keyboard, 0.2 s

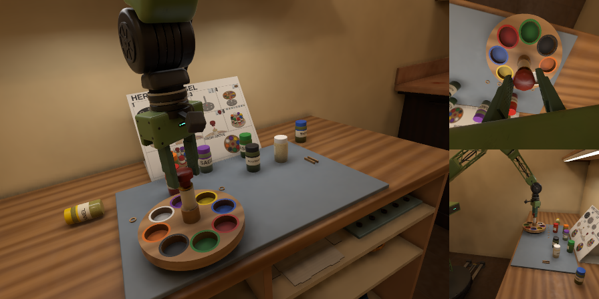R -101 221 396, 0 100 0, -61 0 -79, 43. Base. Camera 372, -4 39 92, 99 11 0

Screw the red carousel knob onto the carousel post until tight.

> q13
